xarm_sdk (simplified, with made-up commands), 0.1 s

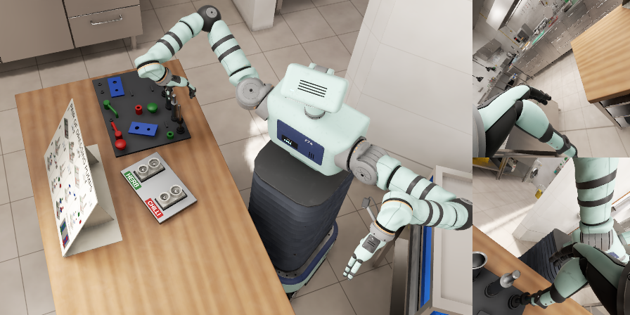R 214 -454 176, -2 3 -100, -77 64 4, 63, tips 12 1 105, 17 76 105, 4 77 105. L 417 374 266, 0 0 -100, -100 0 0, 81, tips 13 10 103, 18 -89 104, 3 -90 105. Base. Camera 1137 425 1544, -49 -33 -81, -62 78 6
right.set_servo_cartesian([213.8, -454.2, 176.3, 177.8, 0.7, -129.8])
right.set_gripper_position(663)
right.move_thumb(12.4, 1.2, 104.6)
right.move_index(17.3, 76.3, 105.4)
right.move_middle(3.6, 77.0, 105.1)
left.set_servo_cartesian([416.8, 374.5, 266.4, 180.0, 0.0, -90.0])
left.set_gripper_position(850)
left.move_thumb(12.7, 10.3, 103.3)
left.move_index(17.8, -89.0, 104.3)
left.move_middle(3.5, -89.5, 105.3)
base.move(0.0, 0.0, 0.0)

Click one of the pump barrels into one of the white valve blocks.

right.set_servo_cartesian([189.3, -504.3, 170.1, 177.1, -0.1, -124.3])
right.set_gripper_position(662)
right.move_thumb(12.5, 1.2, 104.6)
right.move_index(17.3, 76.5, 105.4)
right.move_middle(3.8, 76.9, 105.0)
